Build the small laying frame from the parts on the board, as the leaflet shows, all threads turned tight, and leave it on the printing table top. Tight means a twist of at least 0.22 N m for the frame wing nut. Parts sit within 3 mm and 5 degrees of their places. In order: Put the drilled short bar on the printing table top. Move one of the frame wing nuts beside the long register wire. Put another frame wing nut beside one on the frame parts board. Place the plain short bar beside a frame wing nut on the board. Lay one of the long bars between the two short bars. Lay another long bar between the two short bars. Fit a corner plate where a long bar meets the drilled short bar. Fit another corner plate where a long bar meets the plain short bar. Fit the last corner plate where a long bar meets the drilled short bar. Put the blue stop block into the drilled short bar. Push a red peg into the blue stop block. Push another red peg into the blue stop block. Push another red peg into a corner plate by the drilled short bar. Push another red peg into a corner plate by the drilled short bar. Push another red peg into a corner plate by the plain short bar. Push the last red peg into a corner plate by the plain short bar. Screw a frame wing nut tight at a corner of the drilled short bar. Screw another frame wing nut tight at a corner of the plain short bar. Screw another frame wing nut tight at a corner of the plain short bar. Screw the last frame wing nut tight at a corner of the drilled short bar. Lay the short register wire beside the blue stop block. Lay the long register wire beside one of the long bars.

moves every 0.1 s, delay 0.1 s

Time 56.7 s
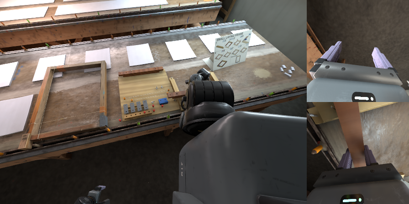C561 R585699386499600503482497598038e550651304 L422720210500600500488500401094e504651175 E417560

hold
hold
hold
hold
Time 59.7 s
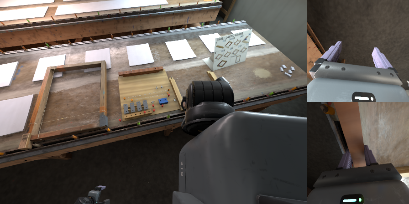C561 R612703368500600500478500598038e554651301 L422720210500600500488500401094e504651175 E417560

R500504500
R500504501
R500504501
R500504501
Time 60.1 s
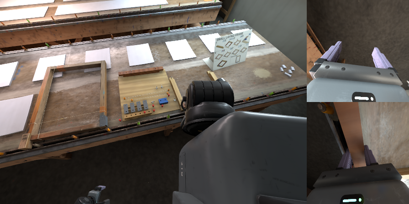C561 R612705367500600500478500598038e553651302 L422720210500600500488500401094e504651175 E417560

R500503501
R501501502
R500499502
hold
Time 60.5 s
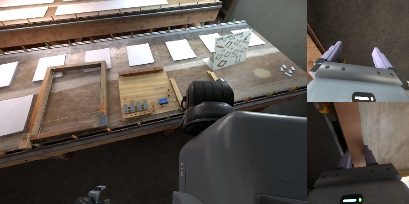C561 R612707368500600500478500598038e553651303 L422720210500600500488500401094e504651175 E417560

R499499500500500499500
hold
R499500499500500500500
R500500498
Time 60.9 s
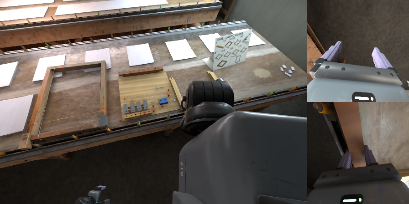C561 R612707368501600500478500598038e552651302 L422720210500600500488500401094e504651175 E417560

R500501498
R500503499499500502500
R500503500
R501502500500500502500
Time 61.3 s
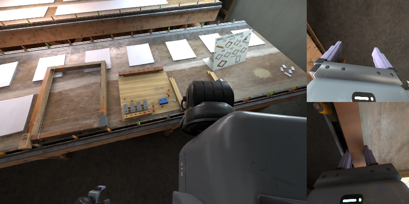C561 R612708367499600499478500598038e552651303 L422720210500600500488500401094e504651175 E417560

R502502500
R503502501
R503502501
R502503501500500499500
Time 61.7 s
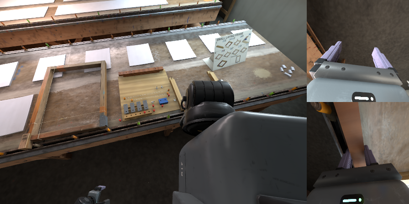C561 R612710367497600499478500598038e552651305 L422720210500600500488500401094e504651175 E417560

R501504500
R500504500500500498500
R499504500
R498504500
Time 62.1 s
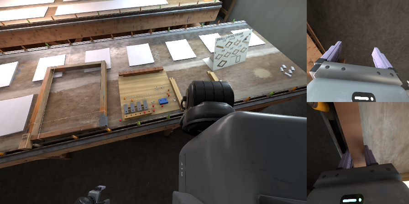C561 R613712367499600499478501598038e551651304 L422720210500600500488500401094e504651175 E417560

R498504500
R499504501
R499503501
R500500501501500499500
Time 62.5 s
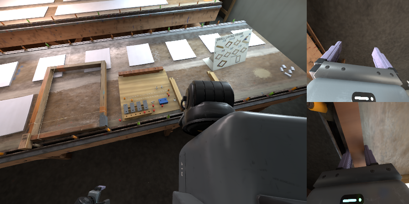C561 R612714367500600499478501598038e551651305 L422720210500600500488500401094e504651175 E417560

hold
hold
R500501500500500500510
R500500500500500500508
hold
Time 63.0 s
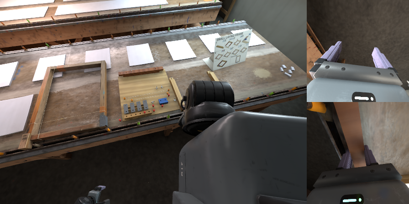C561 R612714368500600500478500598038e550651305 L422720210500600500488500401094e504651175 E417560

hold
hold
hold
hold
hold
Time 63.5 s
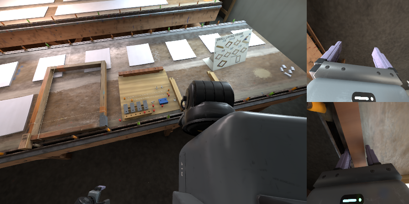C561 R612714368500600500478500598046e550651305 L422720210500600500488500401094e504651175 E417560

R500487500
R499474500500500500516
R495471503500497500500
R488475508500492500500
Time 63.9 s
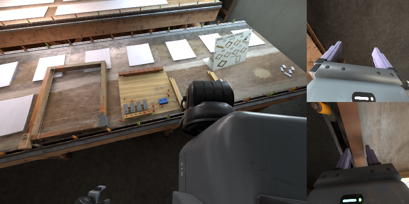C561 R611705368500600500476500597046e553651302 L422720210500600500488500401094e504651175 E417560

R474483517501484500500
R461492524502476500500
R452496530502470500500
R448496533503467500500
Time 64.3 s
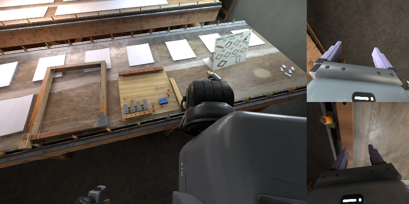C561 R593700380500600503440498580062e549652301 L422720210500600500488500401094e504651175 E417560

R446495535503466500500
R445495535503465499500
R445495535504465498500
R446495535504466499500
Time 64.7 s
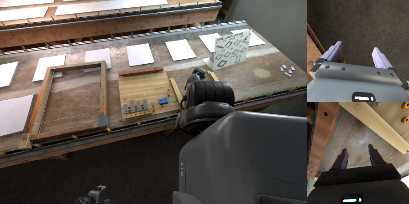C561 R571698393500600507410497544062e544652304 L422720210500600500488500401094e504651175 E417560

R446495535503466498500
R446495535503466498500
R446495534503466498500
R446495534504466497500
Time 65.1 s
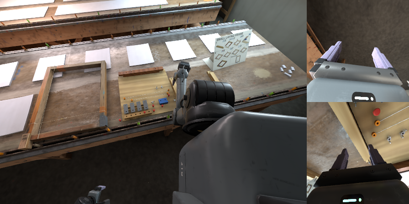C561 R547696409498599511400499492062e539650313 L422720210500600500488500401094e504651175 E417560

R446492534504467497500
R447489534504467497500
R447486534504467496500
R448483534504467496500
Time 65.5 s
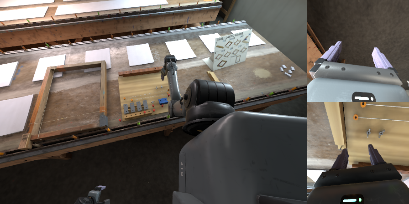C561 R521691426498599516421508439062e535645326 L422720210500600500488500401094e504651175 E417560

R449479533503468496500
R450475533504469495500
R451472532504470495500
R452471530503470495500
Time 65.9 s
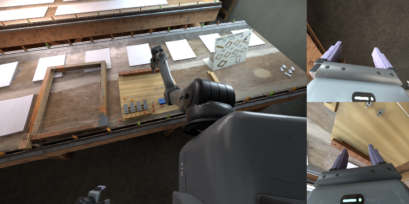C561 R498679440497598519459517410062e528635342 L422720210500600500488500401094e504651175 E417560

R452468530503471495500
R453466530504472495500
R456467528504473495500
R461470524503476496500
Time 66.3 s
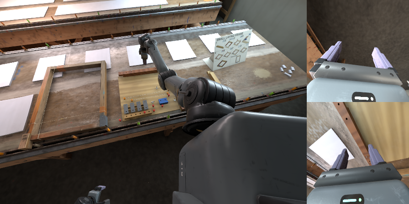C561 R478665453497597523502523403062e519617357 L422720210500600500488500401094e504651175 E417560

R471477518502482497500
R482484512501489498500
R491493506501495499500
R497498502
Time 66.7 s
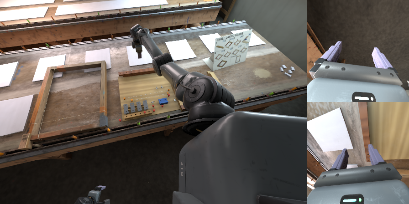C560 R472659457496597524517524404062e514602364 L422720210500600500488500401094e504651175 E417560

hold
hold
R500500500
hold
R500502500 L500501500
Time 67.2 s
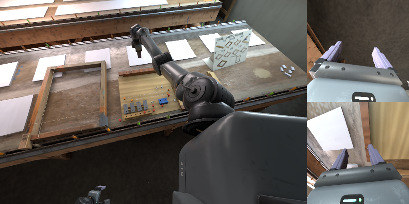C561 R472659457496597524516525405062e514603364 L422720210500600500488500401094e504651175 E417560

R500506500e500506500 L500506500e500506500
R500511500e500513500 L500512500e500513500
R500517499e500519500 L501517500e500519500
R500522500e500521500 L500522499e500520500
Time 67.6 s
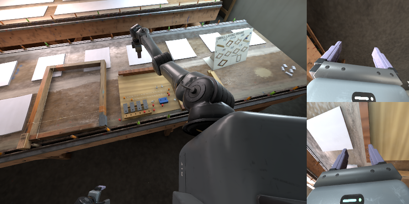C560 R468663457496597524517525405062e510606364 L419724210500600500488500401094e501654175 E417560

R500527500e499521500 L500527499e499521500
R500524500e499520500 L500524500e499520500
R500520500e500520500 L500520501e500520500
R500519500e500520500 L499519501e500520500
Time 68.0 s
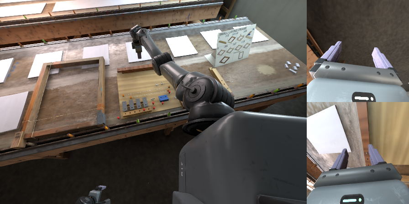C560 R470665456496597524516525405062e512606362 L421726208500600500488500401094e502654173 E417560

R500520500e500520500 L500520500e500520500
R500520500e500519500 L500520500e500520500
R500521500e500520500 L500520500e500520500
R500520500e500520500 L500520500e500520500
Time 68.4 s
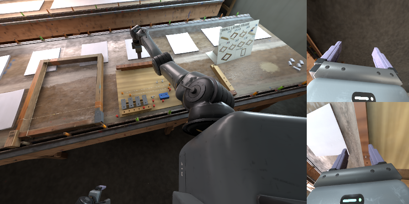C560 R469665463496597525516525404062e510606369 L419726216500600500488500401094e500654180 E417560

R500519500e500520500 L500519500e500520500
R500518500e500520500 L500519500e501520500
R500519500e500520500 L500519500e501520500
R500520500e500520500 L500519500e500520500
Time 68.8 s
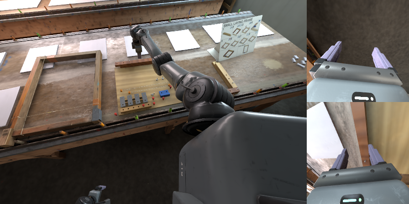C560 R473666460496597524517525405062e516608366 L424727212500600500488500401094e506656178 E417560

R500520500e499520500 L500520500e500520500
R500518500e500520500 L500518500e500520500
R500513500e500519500 L500512500e501520500
R500506500e500512500 L500506500e501512500
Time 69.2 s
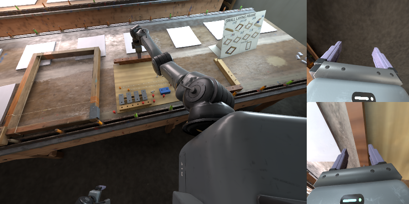C560 R473666460496597524517525405062e516608366 L426726212500600500489500401094e508656177 E417560

Re500503500
hold
hold
hold
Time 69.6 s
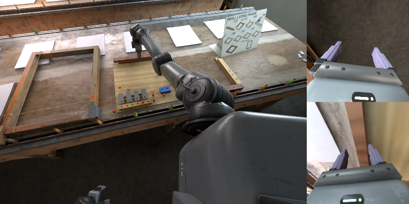C560 R468656460496597524516525405062e510600366 L418717213500600500488500401094e501647177 E417560

R500510499500499500500
R500519498
R500522498
R500519499
